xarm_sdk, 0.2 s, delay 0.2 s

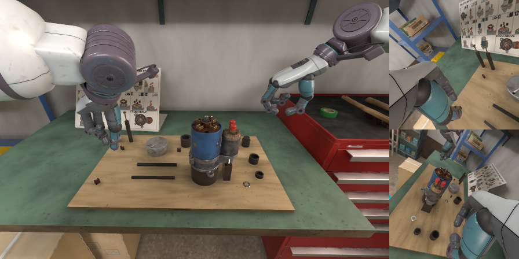R 733 -251 206, 0 0 -100, 23 97 0, 7, tips 24 39 134, 26 78 136, 9 54 93. L 634 243 167, 1 1 -100, -47 -88 -2, 5, tips 22 -40 153, 23 -76 155, 9 -54 93. Base. Camera 256 2 436, 86 2 -52, 2 -100 0
right.set_servo_cartesian([733.4, -250.9, 206.0, -179.8, 0.0, 166.8])
right.set_gripper_position(47)
right.move_thumb(24.1, 39.0, 133.5)
right.move_index(26.2, 77.6, 135.7)
right.move_middle(8.8, 54.3, 92.5)
left.set_servo_cartesian([633.8, 243.1, 166.7, -179.1, 0.1, -28.2])
left.set_gripper_position(38)
left.move_thumb(21.7, -39.6, 153.3)
left.move_index(23.5, -76.4, 155.3)
left.move_middle(8.8, -54.2, 92.7)
base.move(0.0, 0.0, 0.0)

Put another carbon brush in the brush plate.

right.set_servo_cartesian([733.7, -250.5, 206.2, -179.7, 0.0, 166.8])
right.move_thumb(24.2, 39.0, 133.5)
right.move_index(26.0, 77.5, 135.6)
right.move_middle(8.8, 54.4, 92.7)
left.set_servo_cartesian([623.4, 308.9, 100.6, -180.1, -0.4, -25.1])
left.set_gripper_position(37)
left.move_thumb(21.7, -39.7, 153.3)
left.move_index(23.1, -76.5, 155.3)
left.move_middle(8.8, -53.6, 92.1)
base.move(-0.1, 0.0, 0.0)
